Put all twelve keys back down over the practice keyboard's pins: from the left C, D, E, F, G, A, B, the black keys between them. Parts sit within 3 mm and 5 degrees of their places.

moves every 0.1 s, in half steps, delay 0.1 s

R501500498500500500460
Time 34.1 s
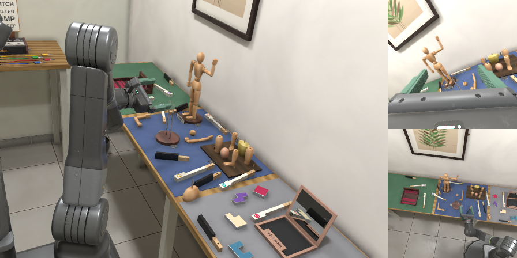C529 R489631552576507565556544430110e450563450

R519510493493500500460
R548528483482500503460
R574546469472500506500
R587556460467500508500
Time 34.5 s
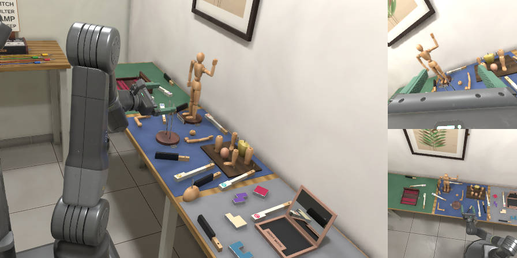C529 R497637549575516564556536425092e453563448

R587560451464498508460
R583562443463498510460
R578562436465498511476
R576560432466498512500
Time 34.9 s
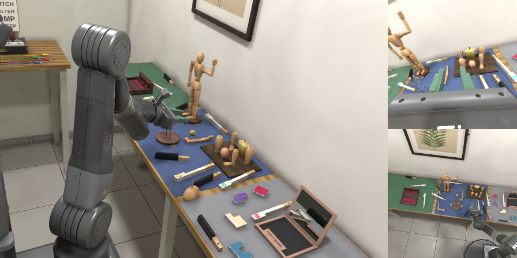C529 R515650538573537558555519419028e458562443

R575558429468498513500
R578554429471500512500
R583550432475502513500
R587546437478504512500
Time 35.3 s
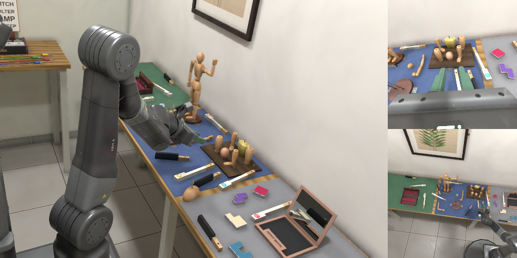C529 R532662523568555549554507416028e463562441

R591542442483504513500
R593538445486506515500
R595534444488506519500
R593534443490504524500
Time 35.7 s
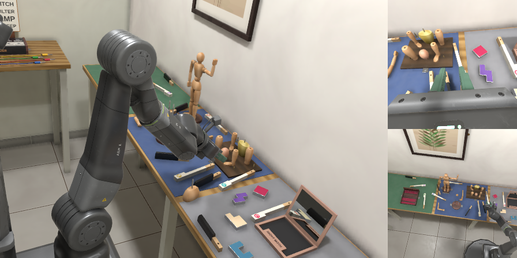C529 R551670511562568540551504414028e473564441

R591532439491502525500
R591530439492500524500
R591528439491498518500
R592526440490498512500
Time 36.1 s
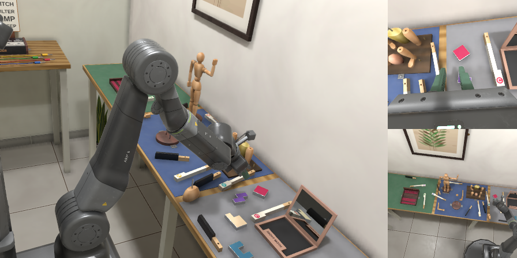C529 R571677498549579535550507414028e487568440

R592526440490498508500
R591530439488498504500
R576534446489498503500
R557536458491500499500
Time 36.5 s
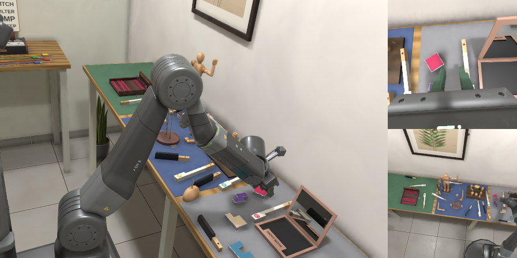C529 R590684486545584530552503415028e501574437

R533526474494500498500
R512510489
hold
R497498501
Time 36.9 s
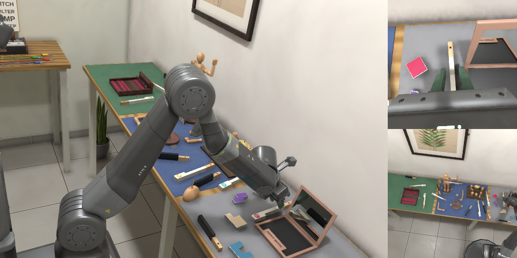C529 R595687482545585528552500415028e506577437

hold
hold
hold
R496496500
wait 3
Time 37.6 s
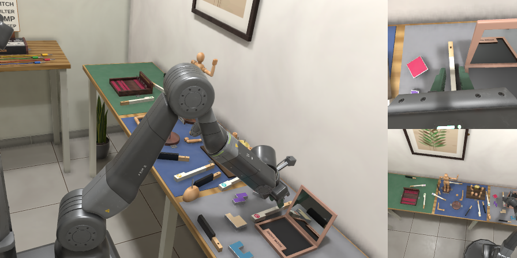C529 R594687482545585528552500414028e505577437

R499512502
R497524501
R498528499
R498520499500502500500
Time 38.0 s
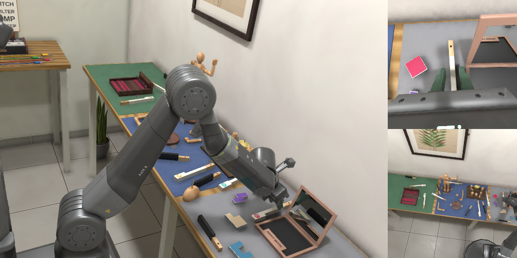C529 R594690483545585528552500414028e508578438

R498514499
R497508501
hold
hold
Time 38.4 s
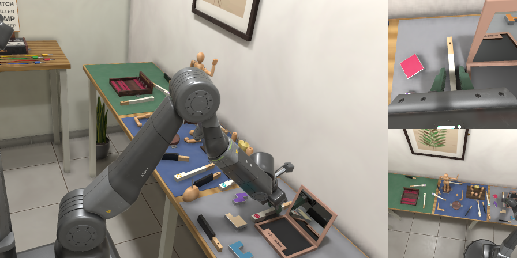C529 R594693483545585527551500414028e509579438

R498498499500500500472
hold
hold
hold
hold
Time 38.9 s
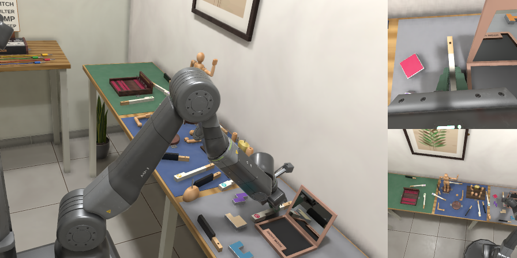C529 R594694483545585527551500414012e509579438

hold
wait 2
R498486499
R494474501500498500500
R473462513507494504500
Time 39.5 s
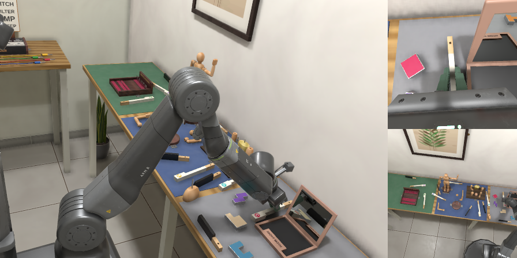C529 R594691483545585527552500414011e507578438

R447458528514490511500
R426456546521486511500
R415460560525484506500
R413464571521490497500
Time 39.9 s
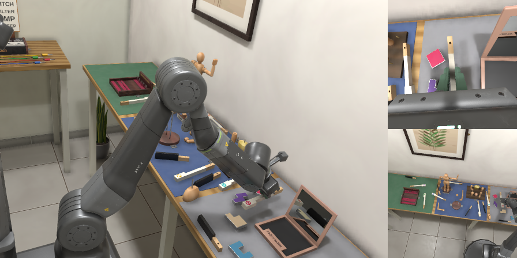C529 R580682492536583543559515421011e498573438

R415470572512500489500
R415478567500508481500
R417480561492514476500
R415480553488518474500
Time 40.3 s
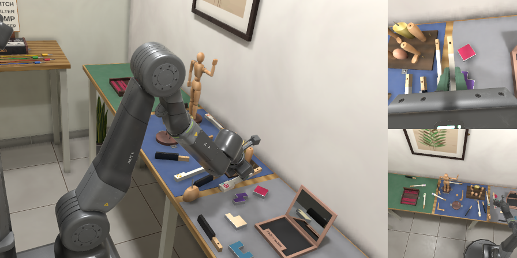C529 R563677506548577543557509418011e483567444

R413480549490520475500
R409482547491518480500
R405488546492516486500
R401494544493514496500
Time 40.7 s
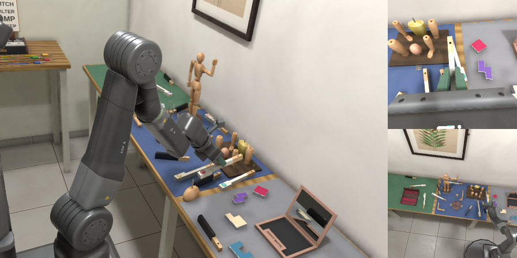C529 R543674517564571530546496411011e470565450

R398500542495512504500
R399502540497508512500
R403500541498502518500
R407490546500496523500
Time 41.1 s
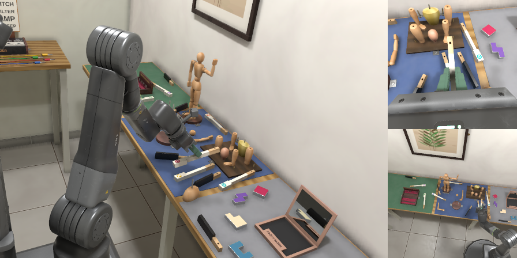C529 R522674526561576524541496409011e460565454

R411484548502492527500
R423480544506490525500
R440480535506490520500
R466488521504494512500
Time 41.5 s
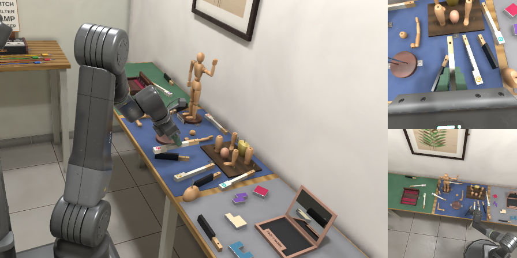C529 R507671535547583529546505412011e455564452

hold
hold
hold
hold
hold
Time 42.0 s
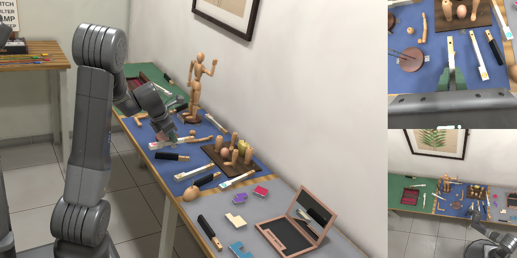C529 R504670537543585531548507412011e454564451

R502498497
R503498495
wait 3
R501498498
R501490498e500490500
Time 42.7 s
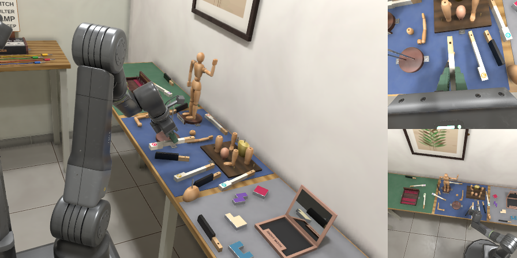C529 R505670536544585531548507412011e454564451

R501478498e500478500
R499464497e500464500
R499454497e499458497
R500444500e498454492
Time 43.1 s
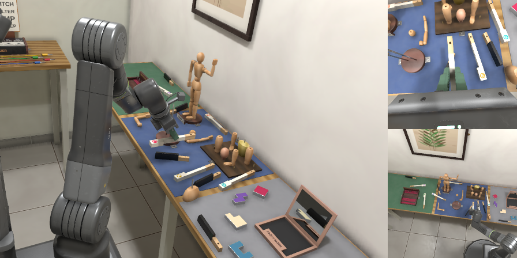C529 R505664536544585531548507412011e454557451

R500450500e499458494
R499456497e499460497
R499460497e500460500
R501460498e501458503
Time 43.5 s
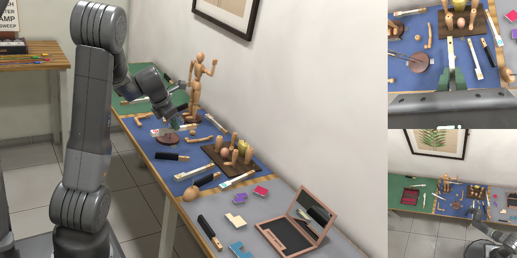C529 R504654536544585531548507412011e454548450

R501458498e502458501
R501460498e500458500
R501458498e500460500
R501460498e500460500
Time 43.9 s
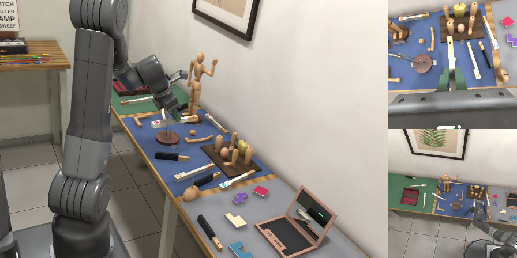C529 R505646536543585531548507412011e454541450

R499460497e500460500
R499460497e500460500
R501458498e500460500
R501460498e500460500
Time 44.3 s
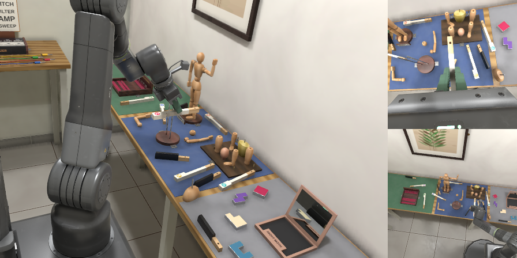C529 R505637536544585531548507412011e454531450

R501464498e501460503
R499472497e502462508
R499484497e503476507
hold
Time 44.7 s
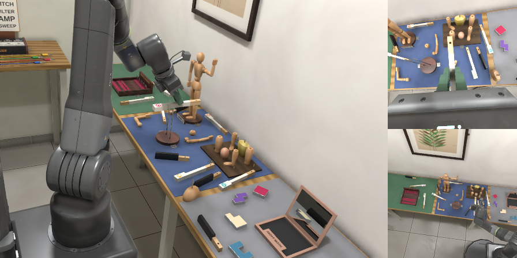C529 R505630536544585531548507412011e454523451

hold
hold
hold
hold
B500502500
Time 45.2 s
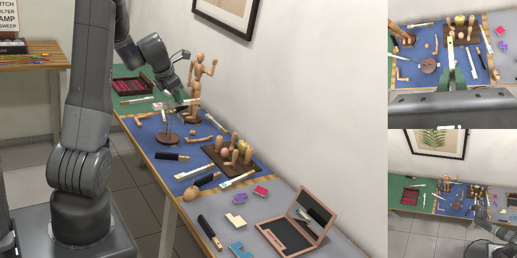C529 R505630536544585531548507412011e454524451

B501506500
B502512500
B503519500
B504526500
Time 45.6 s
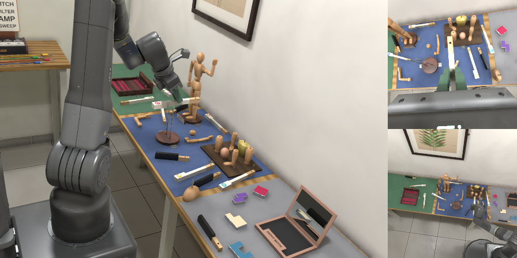C529 R503630540543585531548508412011e452524455

B505532500
B505538500
B506543500
B507548500
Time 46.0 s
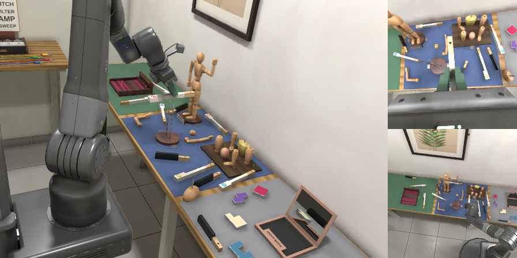C529 R498630553543585531548507412011e449524466

B508553500
B508557500
B509561500
B509564500
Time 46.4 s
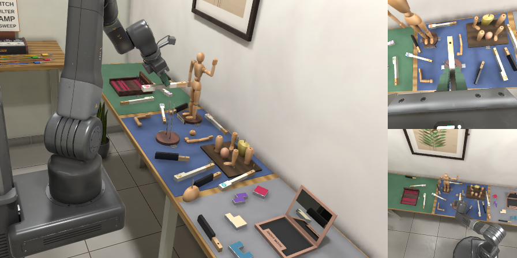C529 R490630575543585531548507412011e441524487

B510567500
B510570499
B511572499
B511573500
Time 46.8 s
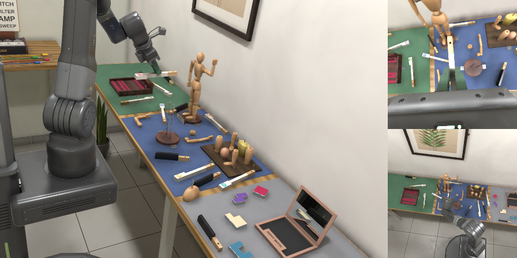C529 R480630602544585531548507412011e431524513

B511574500
B510574500
B510574500
B511573500
